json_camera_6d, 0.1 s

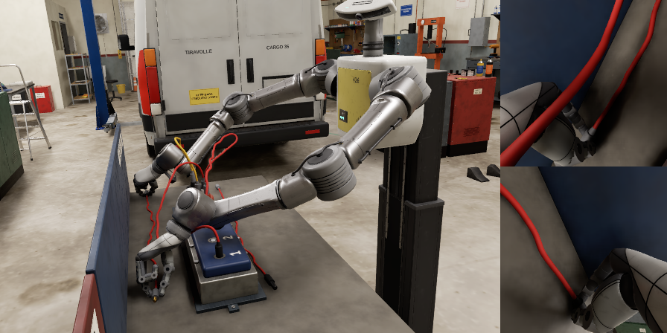R -424 111 1722, -11 63 77, -97 12 -23, 3, tips 16 37 134, 17 64 136, 7 47 77, -11 43 69. L -235 309 1041, 6 99 -13, 100 -6 1, 2, tips 16 -37 134, 17 -64 135, 6 -48 76, -11 -43 68. Base. Camera 604, -5 -95 -29
{"right": {"position": [-0.424, 0.111, 1.722], "rotation": [0.239, 0.771, -0.591, -0.965, 0.121, -0.232], "gripper": 0.003, "thumb": [0.016, 0.037, 0.134], "index": [0.017, 0.064, 0.136], "middle": [0.007, 0.047, 0.077], "ring": [-0.011, 0.043, 0.069]}, "left": {"position": [-0.235, 0.309, 1.041], "rotation": [-0.001, 0.126, 0.992, 0.998, -0.056, 0.009], "gripper": 0.002, "thumb": [0.016, -0.037, 0.134], "index": [0.017, -0.064, 0.135], "middle": [0.006, -0.048, 0.076], "ring": [-0.011, -0.043, 0.068]}, "base": [0.000, 0.000, 0.000]}

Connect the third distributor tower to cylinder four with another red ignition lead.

{"right": {"position": [-0.425, 0.095, 1.714], "rotation": [0.244, 0.758, -0.605, -0.965, 0.128, -0.230], "gripper": 0.000, "thumb": [0.021, 0.075, 0.113], "index": [0.025, 0.025, 0.113], "middle": [0.007, 0.047, 0.074], "ring": [-0.011, 0.043, 0.066]}, "left": {"position": [-0.237, 0.293, 1.037], "rotation": [-0.002, 0.109, 0.994, 0.998, -0.057, 0.008], "gripper": 0.000, "thumb": [0.021, -0.077, 0.114], "index": [0.025, -0.027, 0.114], "middle": [0.006, -0.048, 0.074], "ring": [-0.011, -0.043, 0.066]}, "base": [0.000, 0.000, 0.000]}
